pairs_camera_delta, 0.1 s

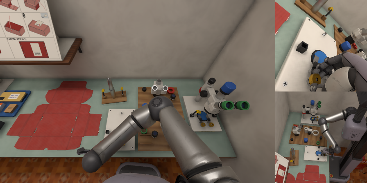R -124 265 594, 0 59 81, 42 -73 53, 15, tips 9 25 104, 21 51 105, 6 54 105, -8 34 50. Base. Camera 683, 0 -59 -81

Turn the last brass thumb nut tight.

position x=+1 y=+0 z=+0 rotation rx=+0.0 ry=+0.6 rz=+0.8 grip=-15 thumb thumb_x=+8 thumb_y=+15 thumb_z=-4 index index_x=-2 index_y=-7 index_z=-2 middle middle_x=+0 middle_y=-8 middle_z=-3 ring ring_x=+0 ring_y=+0 ring_z=-1
